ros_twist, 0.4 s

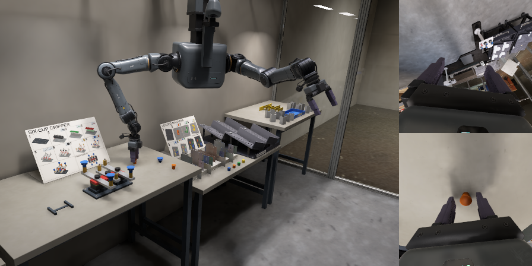R 72 -436 884, 0 0 -100, -87 49 0, 50. L 807 307 1357, 43 37 -83, -9 93 36, 94. Base. Camera 1877 -743 1658, -88 36 -31, 36 93 5

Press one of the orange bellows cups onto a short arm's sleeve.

right_twist: {linear: {x: 0.000, y: 0.000, z: -0.026}, angular: {x: 0.00, y: 0.00, z: 0.00}}
right_gripper: {position: 0.050}
left_twist: {linear: {x: 0.000, y: 0.000, z: 0.000}, angular: {x: 0.00, y: 0.00, z: 0.00}}
left_gripper: {position: 0.094}
cmd_vel: {linear: {x: 0.000, y: 0.000}, angular: {z: 0.000}}
